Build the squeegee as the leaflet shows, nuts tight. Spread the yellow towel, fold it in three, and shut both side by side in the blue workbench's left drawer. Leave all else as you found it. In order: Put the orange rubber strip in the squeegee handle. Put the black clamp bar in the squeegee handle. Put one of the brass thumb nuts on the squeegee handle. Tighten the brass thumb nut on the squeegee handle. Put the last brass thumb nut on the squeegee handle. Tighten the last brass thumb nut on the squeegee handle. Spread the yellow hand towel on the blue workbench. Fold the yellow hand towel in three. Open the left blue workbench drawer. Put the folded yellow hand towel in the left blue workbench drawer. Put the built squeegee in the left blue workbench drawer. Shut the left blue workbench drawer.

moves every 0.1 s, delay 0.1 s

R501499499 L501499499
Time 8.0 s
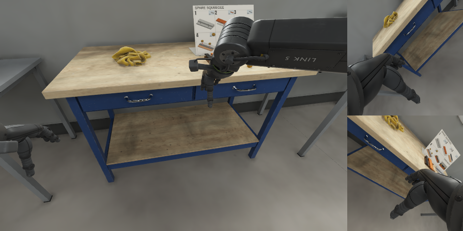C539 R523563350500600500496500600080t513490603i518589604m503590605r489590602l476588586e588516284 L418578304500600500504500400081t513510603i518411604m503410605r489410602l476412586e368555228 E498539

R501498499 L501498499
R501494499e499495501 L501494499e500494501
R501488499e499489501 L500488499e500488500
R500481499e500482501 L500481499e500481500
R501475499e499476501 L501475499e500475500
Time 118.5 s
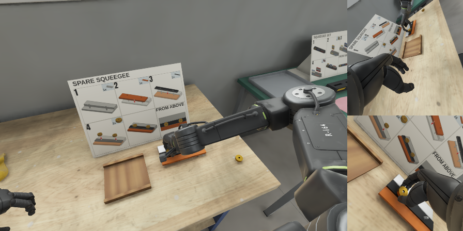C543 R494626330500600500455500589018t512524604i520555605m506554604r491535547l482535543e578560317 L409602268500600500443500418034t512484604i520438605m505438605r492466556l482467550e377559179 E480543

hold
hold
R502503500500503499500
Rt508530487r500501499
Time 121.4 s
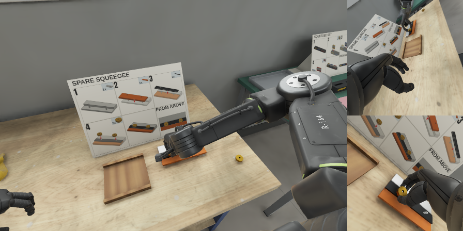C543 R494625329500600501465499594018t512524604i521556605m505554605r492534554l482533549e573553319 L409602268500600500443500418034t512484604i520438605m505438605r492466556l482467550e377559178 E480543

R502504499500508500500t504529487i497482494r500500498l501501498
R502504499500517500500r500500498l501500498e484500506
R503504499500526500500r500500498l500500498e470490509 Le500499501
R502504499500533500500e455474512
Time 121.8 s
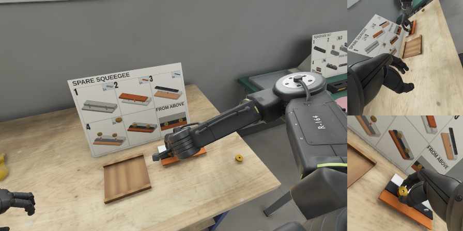C543 R494626330500600501476499597017t511525604i520556605m504554604r492534551l483533546e571554320 L409602268500600500443500418034t512484604i520438605m505438605r492466556l482467550e377560179 E480543

R502503499500537500500t506529487m500486494r500500498l500500498e441460510
R502503500500540499500e435456506
R502503499499540499500e438461501
R502503499499534499500t508529487r500501498l500501499e451473498
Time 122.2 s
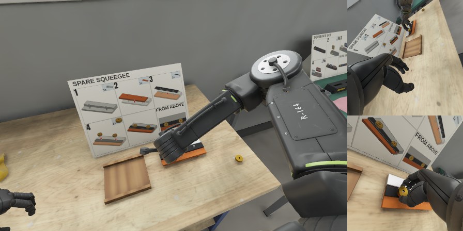C543 R494626330499600500516500599017t510525604i520556605m504554604r492534549l482533544e555544323 L409602268500600500443500418034t512484604i520438605m505438605r492466556l482467550e377560179 E480543

R502503499500522499500
hold
R503503499
hold
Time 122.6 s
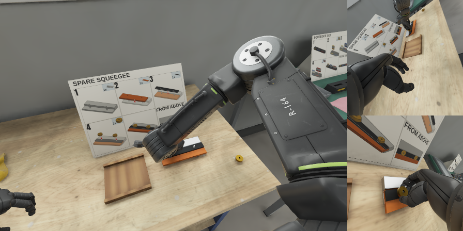C543 R495626329500600501539499592017t508525604i520555605m504554605r492535548l482534543e544537322 L410602268500600500443500418034t512484604i520438605m505438605r492466556l482467550e378560179 E480543

R503503499499501500500
Rt511529487r500501499l500501499
hold
R502503499500499500500t509523492i498487496m500489496l500501500e498498500
R502503499500491500500t503508498i499495499m500496499l500500501e495489497
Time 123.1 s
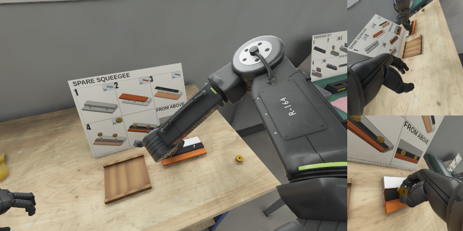C543 R495626329500600500539500592017t508525604i520555605m504554605r492535547l482535543e543536322 L410602268500600500443500418034t512484604i520438605m505438605r492466556l482467550e378560179 E480543

R502503499500483500500t500499500i500501500m500501500r500499501l500499501e497484496
R502502499500484500500m500501500
R502500499t499499500i500502500m500502500
R502497499t499498500i500502500m500503501
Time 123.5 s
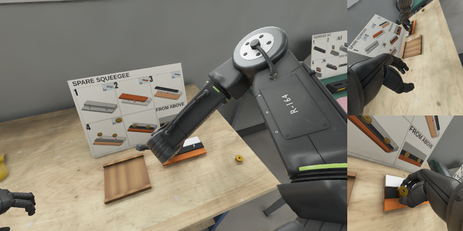C543 R495627329500600501525500597020t509523604i521557605m504554604r492535548l482534544e543532321 L409602268500600500443500418034t512484604i520438605m505438605r492466556l482467550e377560178 E480543

R501496499t500494500i499505500m500507501r500500501l501500501
R501496499t502493500i499506500m501509501r500499503l500500501
Rt504495500i499504500m501505500r500499503l501499504
Ri500501500r500500505l500499504
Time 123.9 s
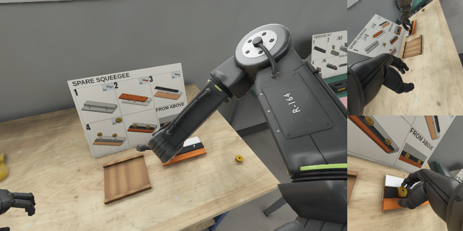C543 R495626329500600500523500597032t509517604i520562606m505562605r492534550l482534544e543531320 L409602268500600500443500418034t512484604i520438605m505438605r492466556l482467550e377560178 E480543

Rl500499502
Rt501500501l500500501
Rr500500502l500500501
hold
R501500498500498500500l500500501
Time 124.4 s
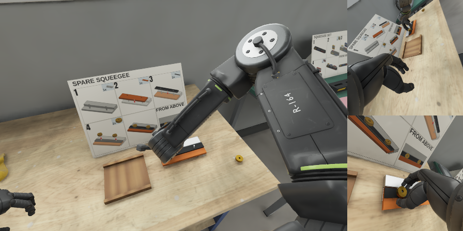C543 R495626329500600500523500597034t512516605i520563606m505562605r492534554l482533548e543531320 L409602268500600500443500418034t512484604i520438605m505438605r492466556l482467550e377560178 E480543

R501498497500493500500l500500502
R501496498500485500500
R502493498500473500500
R502491499500459500500e545500497
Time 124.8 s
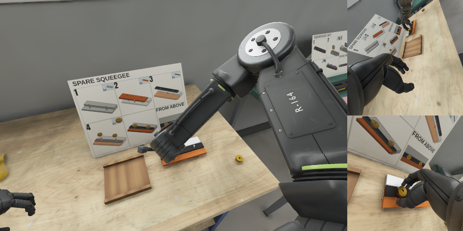C543 R495625329500600500517500599033t512516605i520563606m505562605r492534555l482533550e544530320 L409602268500600500443500418034t512484604i520438605m505438605r492466556l482467550e377560178 E480543

R502491499499448500500e565512495
R502492499500442500500e577524492
R502494500500440501500e576528487
R503496500501439501500e566526484
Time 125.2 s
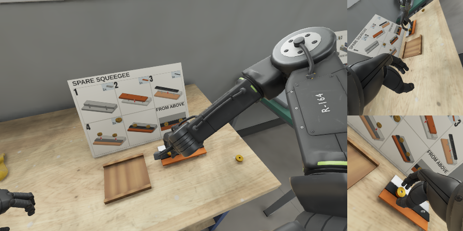C543 R495622328501600499458501591033t512516605i520563606m505562605r492534555l482533550e561532319 L409602268500600500443500418034t512484604i520438605m505438605r492466556l482467550e377560178 E480543

R502500500500439501500e547517486
R502504499500440502500e523503491
R500506500500445502500e497485498
R500504502500456503500e483479502
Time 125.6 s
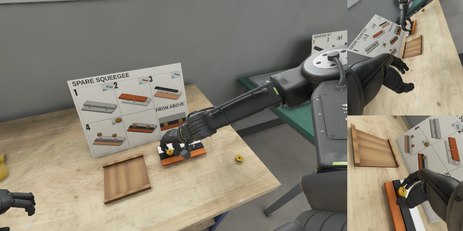C543 R495623328503600499410503543034t512516605i520563606m505563605r492534555l482533550e578538315 L409602268500600500443500418034t512484604i520438605m505438605r492466556l482467550e377560178 E480543

R499504503501466503500e488492503
R499504503501472502500m501499501
R500504501501474502500
R501502500500480501500
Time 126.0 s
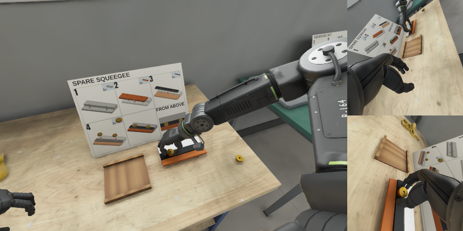C543 R495625329501600500400501505034t512516605i520563606m505563605r492534555l482533550e576535315 L409602268500600500443500418034t512484604i520438605m505438605r492466556l482467550e378560178 E480543

hold
R501500499500495501500
hold
hold
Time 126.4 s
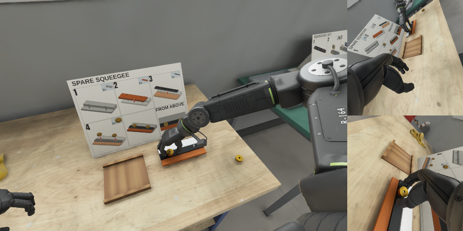C543 R495625329500600500400500491033t512516605i520563606m506562606r492534555l482533550e578543315 L409602268500600500443500418034t512484604i520438605m505438605r492466556l482467550e377560178 E480543

hold
R500499500t501506500i500495500m500495500e502506500
R500499502i500494500m500494500e502508500
Rt500506500i500494500m500494500
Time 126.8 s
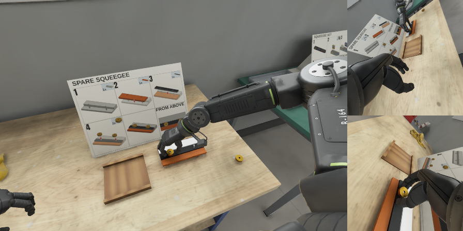C543 R495625329500600500400500491029t512519605i520560606m506560606r492534555l482533550e579544315 L409602268500600500443500418034t512484604i520438605m505438605r492466556l482467550e377560178 E480543

Rt500506500i500494500m500499500
Rt500505500i500499500m499500499
Rt500501499i499498499m499497499
R501501500t501512496i498492498m499490497r500500499l501500499
R501502500t502523490i498485495m500485494r500500498l501500498e502507500
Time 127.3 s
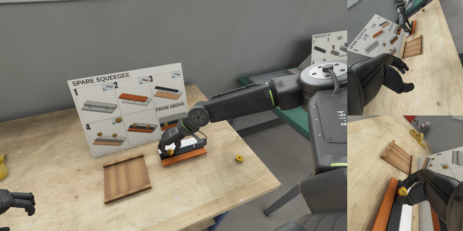C543 R495625329500600500400500490023t513523605i521558606m505559606r492534555l482533550e580545315 L409602268500600500443500418034t512484604i520438605m505438605r492466556l482467550e377560178 E480543

R501504499t503531486i497482494m500482493e502509500
R502505499500501500500r500500498l501500498e504510499
R502504499500505500500t503527488i498486495m499485494r500500498l501500498e503506499
R503504499500511500500t504530486i498484494m498484493r500500498e507504497
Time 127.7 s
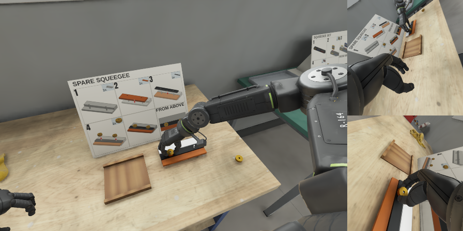C543 R494626329500600500400500491019t512525604i520555605m506557605r492534553l483533548e580547315 L409602268500600500443500418034t512484604i520438605m505438605r492466556l482467550e377560178 E480543

R503503500500516500500r500500498l500500498e506503497
R502503500500518500500m499483493r500500498l500500498e506506497
R502503501500519500500r499500498e506509497
R502503502500520500500
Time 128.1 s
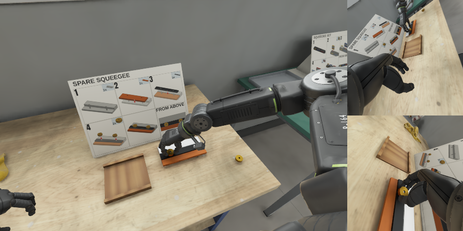C543 R495626329500600500400500505018t510526603i521555605m504557605r492534551l483533546e582548314 L409602268500600500443500418034t512484604i520438605m505438605r492466556l482467550e377560179 E480543

R502503502500521500500t508528487r500501498l500501498
R502502501500523500500
R502502500500528500500
R502502500500534501500t512529488r500501499l500501499
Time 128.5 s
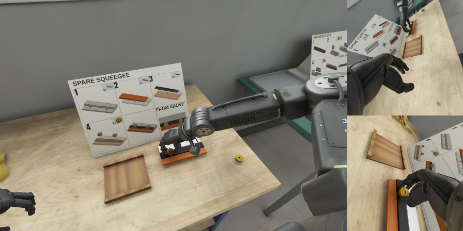C543 R495626330500600500404500527017t507526603i521555605m505557605r492534549l482534544e584551314 L409602269500600500443500418034t512484604i520438605m505438605r492466556l482467550e377560179 E480543

R502503499500539501500
R502502499500539500500t515528488i496484495r499501499
R502502499500530500500
Rt518528487i496484494m499482492r499501499l500501500
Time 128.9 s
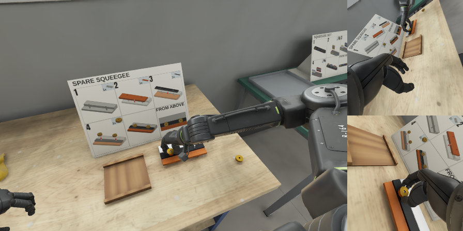C543 R495626329500600500421500561016t504527603i521554605m505557605r492535548l482535543e585558313 L409602268500600500443500418034t512484604i520438605m505438605r492466556l482467550e377560178 E480543

hold
Rt520529487i497483494
hold
Rt520530486m499484493
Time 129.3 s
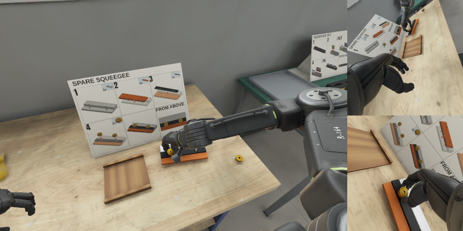C543 R495626330500600500430500572016t504526603i520554605m505556605r491536547l482535543e584560313 L409602268500600500443500418034t512484604i520438605m505438605r492466556l482467550e377560179 E480543

hold
Rt521530485i496483493
R501502498500496500500t511516495i497491497m501492497
R500502498500486500500t498500500i500499500m501503501
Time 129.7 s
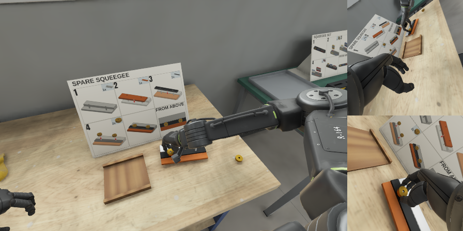C543 R495626330500600500431500572015t507526603i521555605m504553604r491536547l482535543e584560313 L409602268500600500443500418034t512484604i520438605m505438605r492466556l482467550e377560178 E480543

R500502498500483500500t497499500i500499500m501504501
R500501498500487500500t498498500i500500499m501504501
R501499498t499498500i500501500m501503500
R501498499t500498500i500502500m500503500e499494501
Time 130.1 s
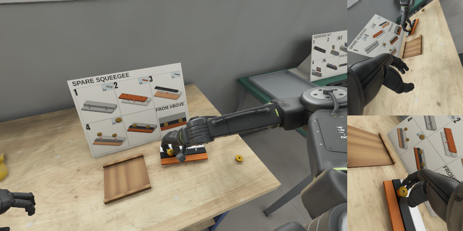C543 R495626330500600500421500561020t505524604i521557605m505557605r491536547l482535543e585558312 L409602268500600500443500418034t512484604i520438605m505438605r492466556l482467550e377560178 E480543

R501497499t503491500i499507500m500507500r500499503l500498502
Rt505493501i499508500m500505500l500499502
Rt506494501i499504500m500502500r500498506l501498504
Rl500499502
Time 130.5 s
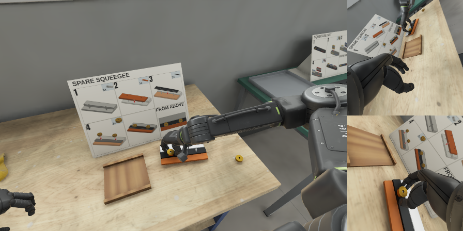C543 R495626329500600500420500560032t507518604i521563605m505563605r491535549l482534544e585557312 L409602268500600500443500418034t512484604i520438605m505438605r492466556l482467550e377560178 E480543

Rt503500500r500500503
Ri500499500r500500502l500500501
Rt501504500i500497500m500497500r500500503l501500504
R501499499t501505500i500495500m500495500
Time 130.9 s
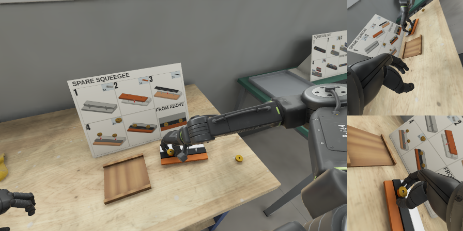C543 R495626329500600500420500560034t512516604i520563605m505563605r491534553l481533547e585557312 L409602268500600500443500418034t512484604i520438605m505438605r492466556l482467550e377560178 E480543

Ri500495500m500495500
Rt500504500i500495500m500495500
R501499499t500504500i500494500m500495500
Rt500504500i500499500m500499500
Rt500504499i499496499m500497499
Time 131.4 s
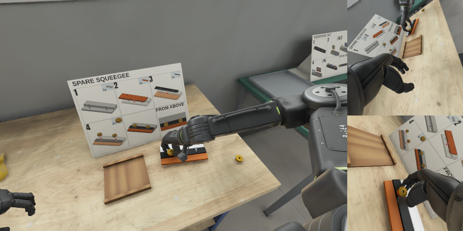C543 R495625329500600500420500560023t513522605i521557606m505557606r491534556l482533550e585557312 L409602268500600500443500418034t512484604i520438605m505438605r492466556l482467550e377560178 E480543

R502501499t502516495i498491497m500491496r500500498l500500498
R502503499t503527489i498484495m500485493
R501504499t503530487i498483494m500484492r500500497
R501506499i497482494m499483493l501500498
R502505499500505500500r500500498
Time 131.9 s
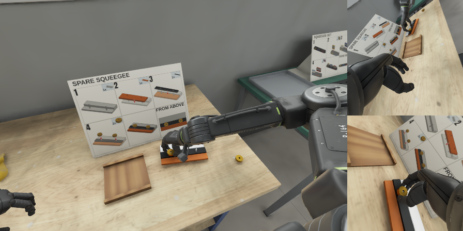C543 R495626329500600500420500560019t514524604i521556605m506556605r491534554l482533549e586557312 L409602268500600500443500418034t512484604i520438605m505438605r492466556l482467550e377560178 E480543

R503505499500512500500r500500498l501500498
R503504499500521500500r500500498l500500498
R503504500500527500500
R504505500499532500500r500500498l500500498
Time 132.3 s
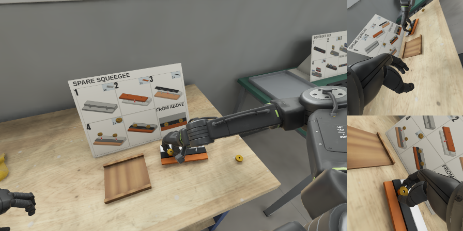C543 R495626330500600501426499568018t512525604i520556605m504556605r491534552l482533546e585559313 L409602268500600500443500418034t512484604i520438605m505438605r492466556l482467550e377560179 E480543

R504504500499532500500
R503504499500524500500t508529487i498486495r500501498l500501498
R502504499500514500500
hold
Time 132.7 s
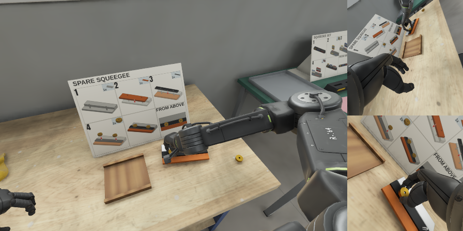C543 R495626329499600500452499588018t507524603i520553605m504557605r492534550l482533544e581563315 L409602268500600500443500418034t512484604i520438605m505438605r492466556l482467550e377560179 E480543

Rt512529487i498488496m500482492r500501498l500501499
hold
hold
R502504499499491499500t506515496i498493498m501491497e504494499
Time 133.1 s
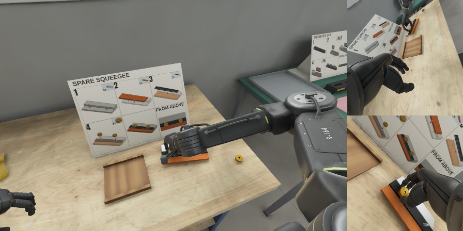C543 R495626329499600501456499590016t507525603i522553605m503556605r492535547l482535543e580563315 L409602268500600500443500418034t512484604i520438605m505438605r492466556l482467550e377560179 E480543

R502503499499483499500t499500500i499500500m501500500r500500501
R502502499499483500500t499499500i499501500m500501500l500499501
R502500499t499499500i499501500m500502500
R501499499500496500500t499499500i500502500m500502500
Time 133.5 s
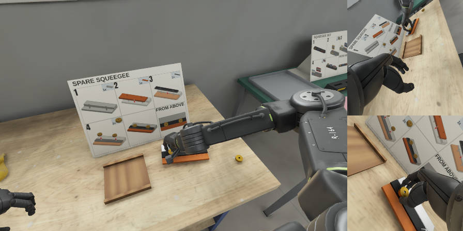C543 R495626329500600500445500583020t507523604i521554605m503558605r492535548l482535543e582561314 L409602268500600500443500418034t512484604i520438605m505438605r492466556l482467550e377560179 E480543

R501497499t500498500i500502500m500502500
R501497499t502493500i500507500m501506500r500500502l500500501
R501497499t504493500i499508500l500500503
Rt504495501i499505501m502502500r500499505
